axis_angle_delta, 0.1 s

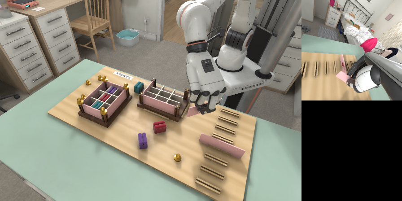R 517 374 161, 2 -4 -100, 0 100 -4, 0, tips 21 56 176, 33 76 178, 9 77 177, -14 60 80, -31 60 72. Camera 853 740 632, -25 -67 -70, -94 35 1

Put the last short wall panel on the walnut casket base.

position: 0.0 -2.6 0.3; rotation: -0.13 0.05 0.99 9.1; thumb: 0.2 1.3 -0.4; index: -0.2 -0.8 -0.3; middle: 0.0 -0.6 -0.3; ring: 0.0 0.0 0.0; little: 0.1 0.0 0.0
